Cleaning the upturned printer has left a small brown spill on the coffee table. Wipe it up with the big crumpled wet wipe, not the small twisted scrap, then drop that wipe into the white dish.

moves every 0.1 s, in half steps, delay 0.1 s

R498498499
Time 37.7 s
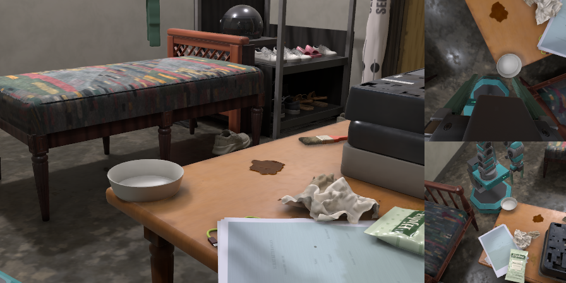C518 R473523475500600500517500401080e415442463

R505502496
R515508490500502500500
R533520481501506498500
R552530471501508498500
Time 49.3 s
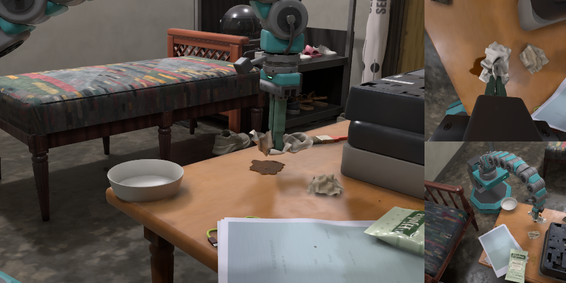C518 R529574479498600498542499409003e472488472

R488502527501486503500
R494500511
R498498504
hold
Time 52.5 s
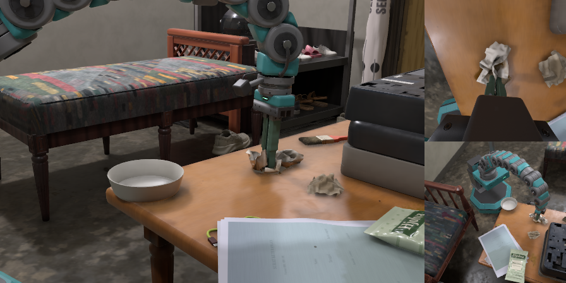C518 R526585484494600497549500413003e474493478

R483498523498500504500
R487496511498500504500
R494498499497500505500
R500498484496500507500
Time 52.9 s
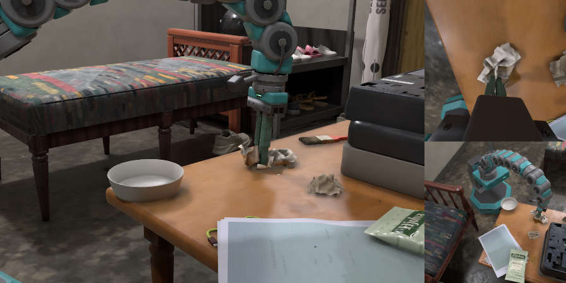C518 R523584488492600495549500413003e473493482

R506500472496500507500
R511498463498500508500
R512498457498500508500
R509500457495500509500
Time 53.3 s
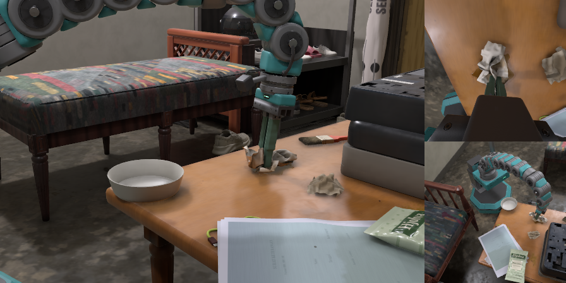C518 R525584482486599493549500413003e476497479

R509496466494500506500
R501498480496500507500
R497498494497500505500
R488500509
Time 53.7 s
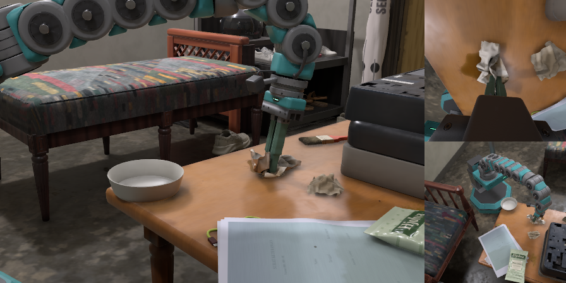C518 R526584476481598490549500413003e481503477

R482496525
R476496537
R470500543
R473500547
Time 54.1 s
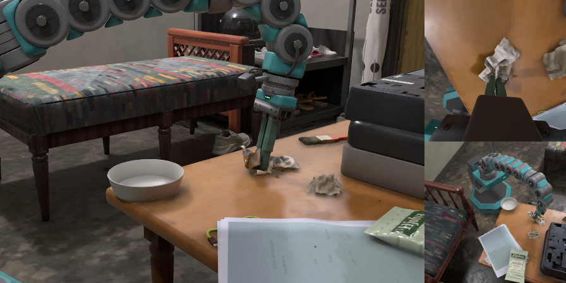C518 R522584482480597489549500413003e479500480

R473498547
R475496539
R479496530
R488500518
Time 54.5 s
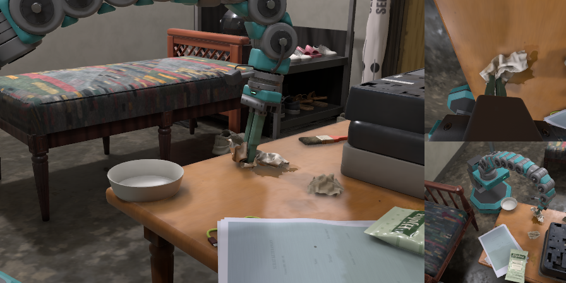C518 R517584491481597489549500413003e474496486

R498500504
R509498487
R519498474
R525500461
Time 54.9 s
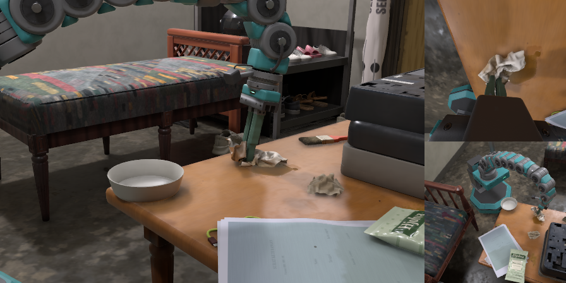C518 R517584491481597489549500413003e474496487

R532498454
R536496449
R535498448
R531498451
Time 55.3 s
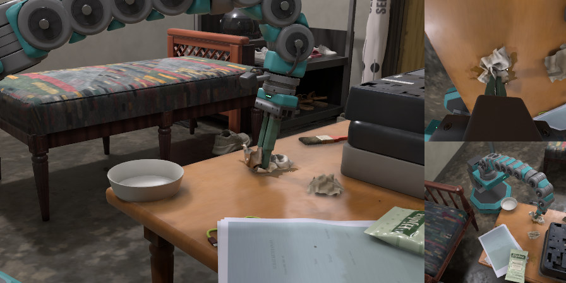C518 R525584481480597489549500413003e479501481

R530498457
R522498468
R513502480
Re504516505
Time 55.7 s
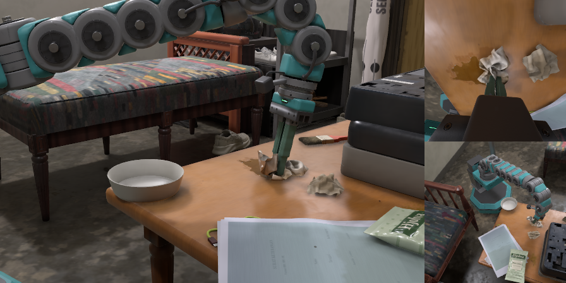C518 R530584473480597489549500413003e484509475

hold
hold
hold
hold
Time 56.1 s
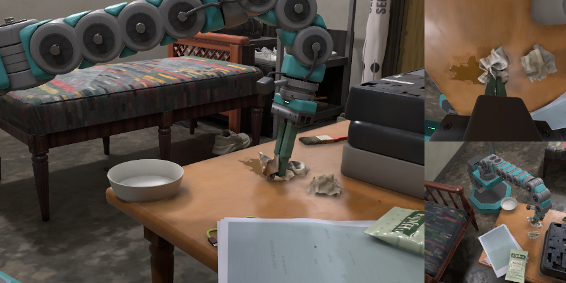C518 R530584472480597489549500413003e485510476

R499498497
R501496498502500496500
R498496504506500489500e479458500
R496496507509500484500
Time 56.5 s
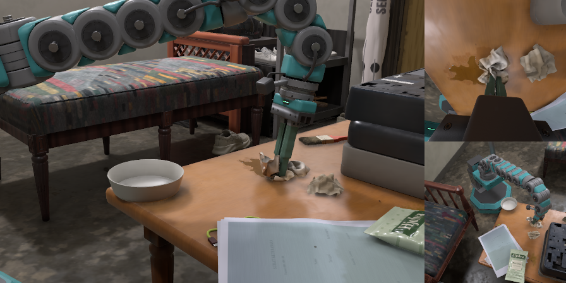C518 R531584472482598490549500413003e484509476

R492500511510500481500
R490498519512500477500e448440490
R482498529513500475500
R475500543513498475500
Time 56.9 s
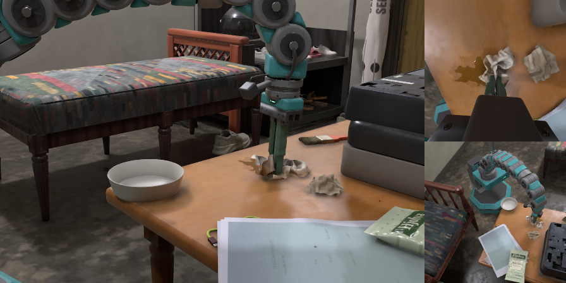C518 R529584476497600498549500413003e475495474

R474496545514498474500
R473494551517500473500
R471494550517500473500
R472496548515500472500
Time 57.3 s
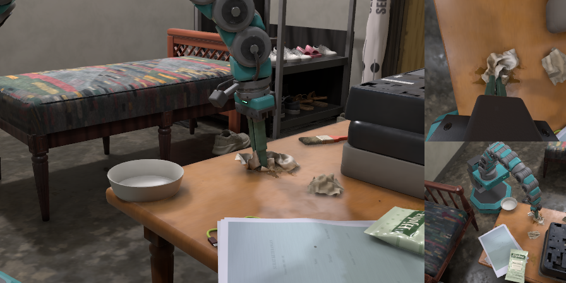C518 R523584486517598509549500413003e462484470

R473494547517500473500
R476496541516500475500
R481494535516500475500
R485496528516500475500
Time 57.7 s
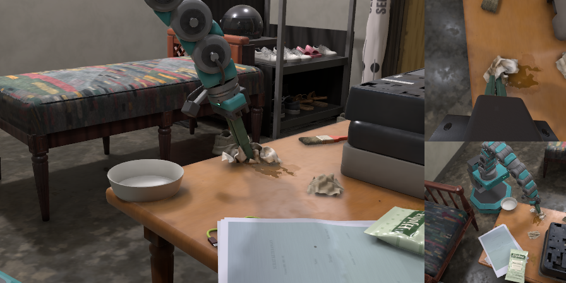C518 R518584496536591520549499413003e450479467

R490496519516500475500
R494496506511500483500
R503498495505498491500
R509500484502498496500
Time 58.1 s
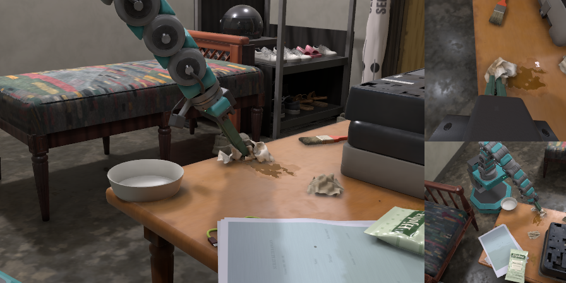C518 R516583499549583528549500413003e444479463

R516500475
R522498464
R523500458
R527498453
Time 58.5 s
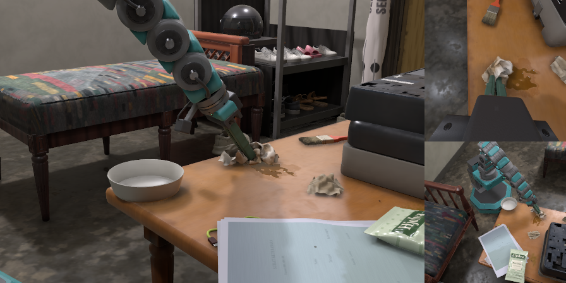C518 R520583493550582528550500413003e446481457

R531496451
R533496452
R530498453
R529496454
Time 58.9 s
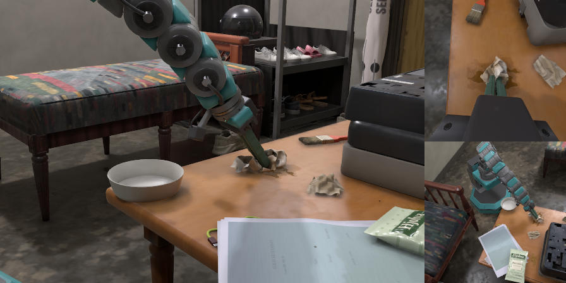C518 R526584483549582529550500413003e448485448

R528496456
R524500463
R521500470
R515498481
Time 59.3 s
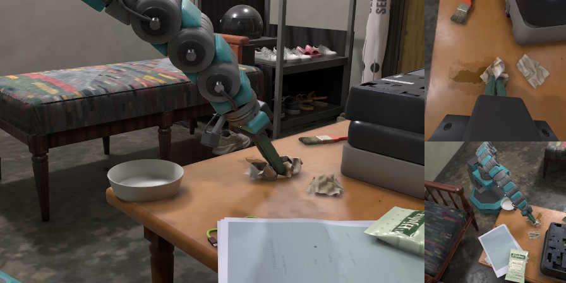C518 R533583474550582529550500413003e450489441

R509498491
R504498502
R498498512
R494498524
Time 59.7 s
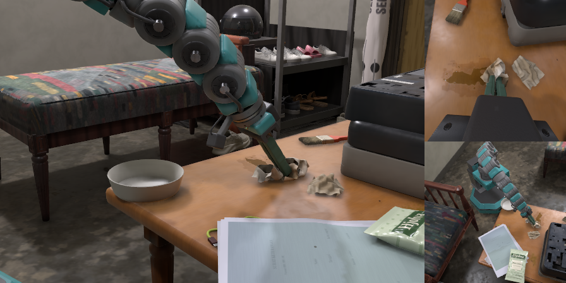C518 R534583473550582528550500413003e451490440

R489498533
R484498542
R483498548
R481498551
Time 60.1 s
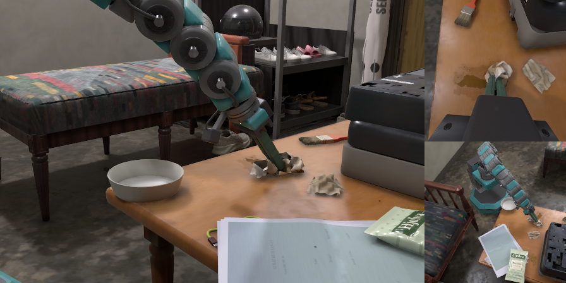C518 R532583481550582528549500413003e451488445

R481498553
R481498553
R479498552
R480498550
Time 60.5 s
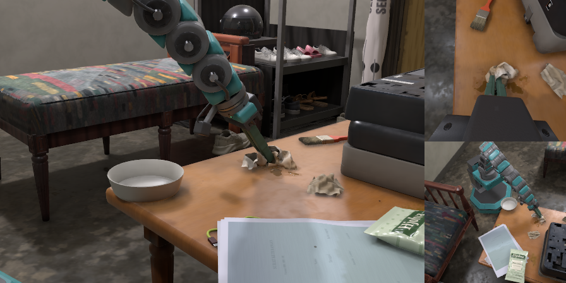C518 R528583493550582528549500413003e451485455

R482496547
R484496542
R486496534
R490498522
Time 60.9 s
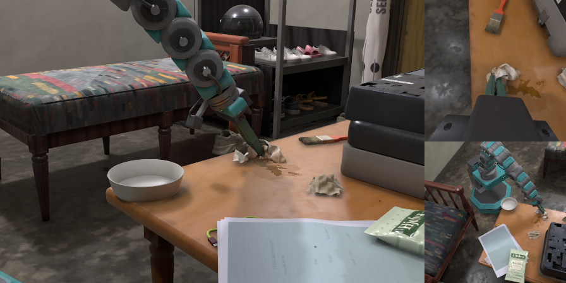C518 R524583502550582528549500413003e449483464

R493498512
R496498507
hold
hold
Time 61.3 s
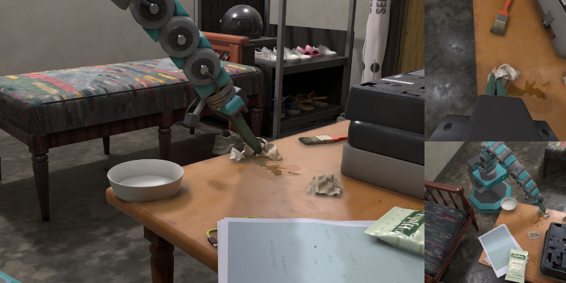C518 R523583505550582528549500413003e449482467

R499498497
R502498492
R508498486
R513498475
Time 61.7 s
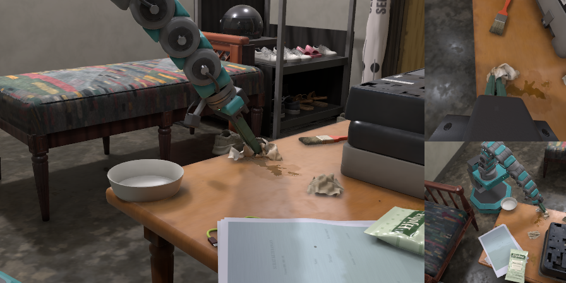C518 R523583504550582528550500413003e449482466

R519498465
R525498454
R530498448
R532498445
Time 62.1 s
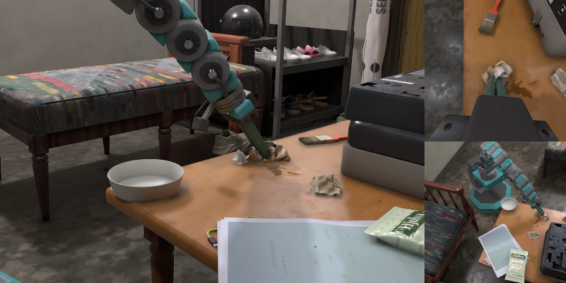C518 R528583496550582529550500413003e451484460

R530500444
R532498445
R531498446
R526498455
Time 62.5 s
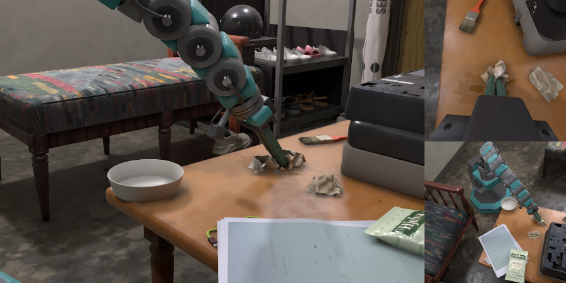C518 R535583484549582529550500413003e453488450

R526496460
R518496471
R510498481
R506496494
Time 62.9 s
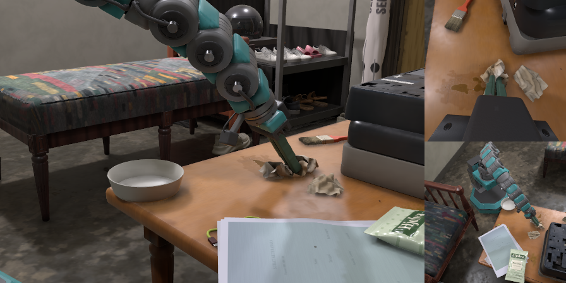C518 R540583476549582529550500413003e455492446

R498498508
R489498524
R486498535
R480498546
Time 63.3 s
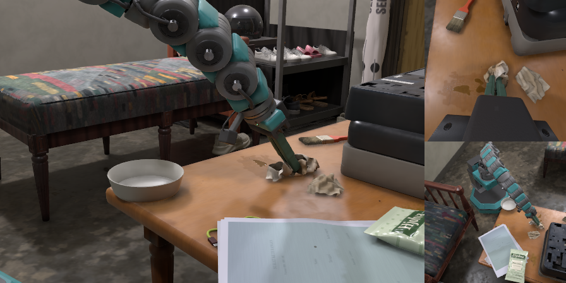C518 R539583479550582528549500413003e455491447

R474500552
R472496556
R473496558
R471498557
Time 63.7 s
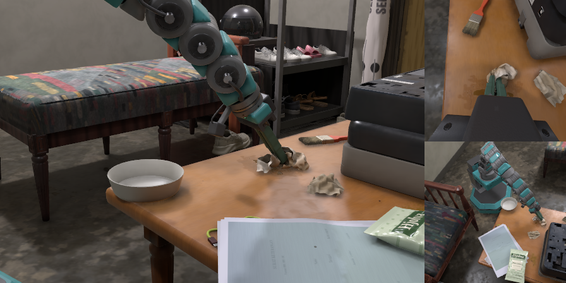C518 R534583491550582528549499413003e454488454

R476498553
R480498546
R481500540
R487500529
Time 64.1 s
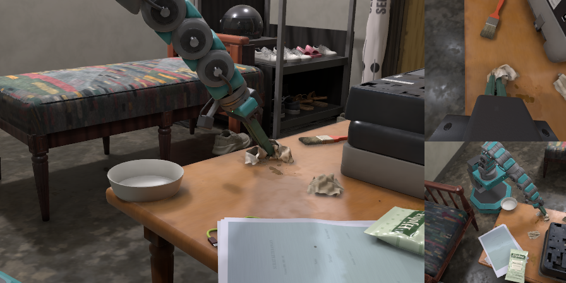C518 R529583502550582528549499413003e452485464

R494498515
R502498501
R508498489
R517498477
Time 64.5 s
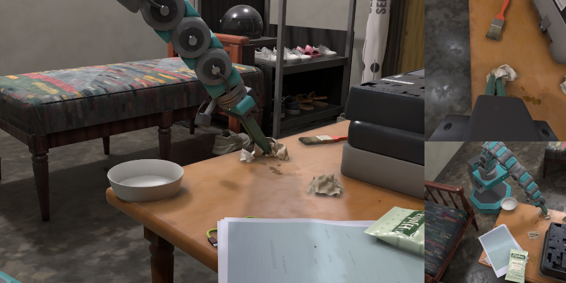C518 R528583505550582528549500413003e452484467

R522498467
R526498460
R532496454
R534494450
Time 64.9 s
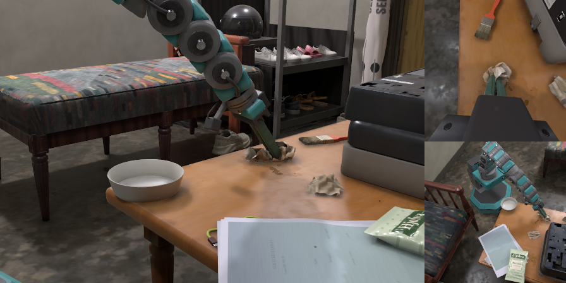C518 R534583497550582529550500413003e454487461

R531496446
R533496447
R532498449
R527500453
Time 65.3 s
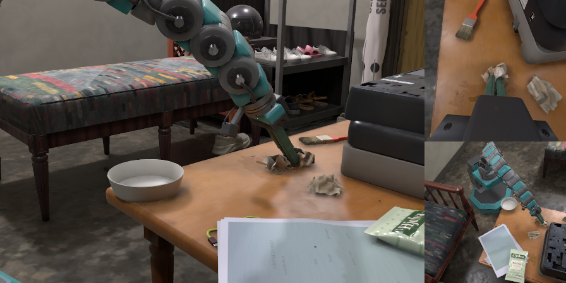C518 R541583486549582529550500413003e457491454

R527496458
R519498469
R512496473
R500488475495500504500
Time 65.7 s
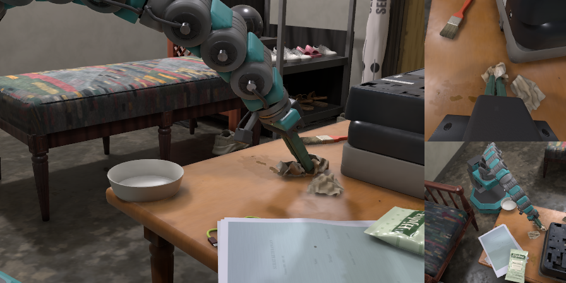C518 R546583478549582529550500413003e459495450

R486478475493502510500
R474466472492502514500
R467462469492500514500
R467466473492500514500
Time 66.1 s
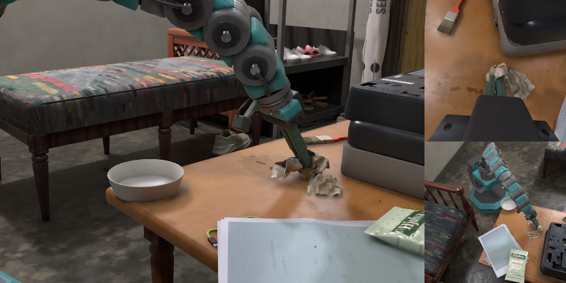C518 R544579473544586525549500413003e458490449

R475476480492500514500
R488486489
R496494498498500504500
hold
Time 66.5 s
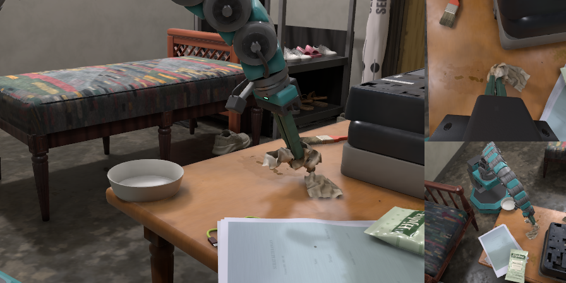C518 R539573468537591520549500413003e457485449

R498500499
hold
hold
hold
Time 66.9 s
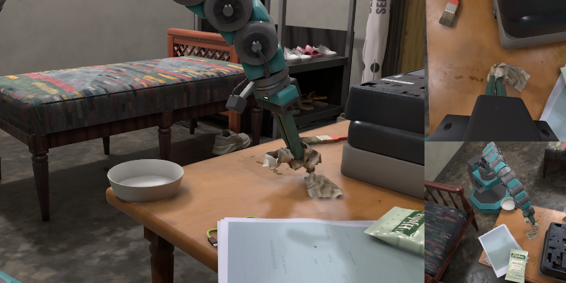C518 R539574468536591520549500413003e457485450

R498500499
hold
hold
hold
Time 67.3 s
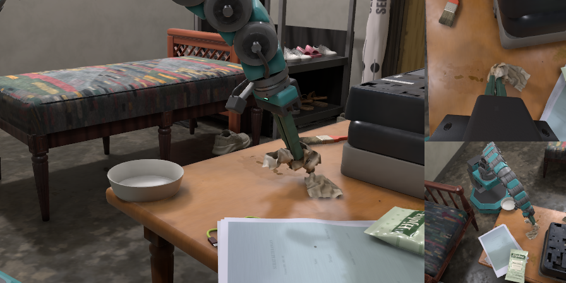C518 R539574468536591520549500413003e457485450

hold
hold
hold
hold
